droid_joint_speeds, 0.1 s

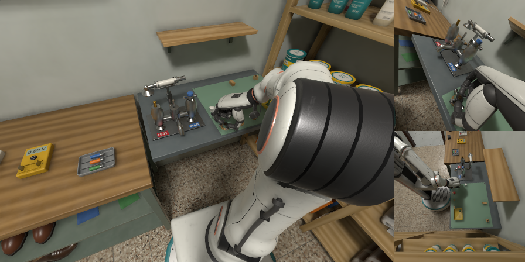R joints 38 -4 123 25 70 -118, 465 -143 874, 1 2 -100, 79 61 2, 9, tips 25 44 154, 26 85 156, 9 62 96, -14 57 86, -29 57 78. Torso joints 352. Base. Head -17 49. Camera 15 133 1416, 63 -20 -75, -30 -96 0

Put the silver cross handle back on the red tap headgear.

[0.00, -0.02, -0.03, -0.03, 0.04, 0.02, 1.00, 0.000, 0.000, 0.000, 0.000, 0.000, 0.000, 0.000, 0.000, -0.020, -0.004, 0.006, -0.019, -0.005, 0.006, -0.016, 0.000, 0.000, 0.000, 0.00, 0.00, 0.00]
